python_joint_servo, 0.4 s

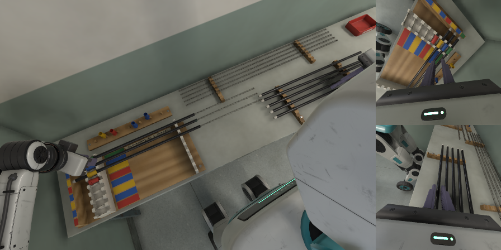R joints 31 84 -58 46 -33 98 -134, 306 -557 32, 13 76 -64, 99 -11 6, 17. L joints 115 67 -109 94 96 -83 -25, 506 401 168, 20 -2 -98, 76 63 14, 20. Torso joints 269. Base. Camera 201 147 775, 37 -13 -92, -50 -86 -8
right.servo_j([0.534, 1.474, -1.011, 0.806, -0.584, 1.718, -2.336])
right.gripper.move(0.017)
left.servo_j([2.016, 1.168, -1.898, 1.641, 1.679, -1.457, -0.436])
left.gripper.move(0.020)
torso.move(0.269)
base.move(0.000, 0.000, 0.000)

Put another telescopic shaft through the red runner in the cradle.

right.servo_j([0.531, 1.463, -1.013, 0.795, -0.588, 1.714, -2.342])
right.gripper.move(0.000)
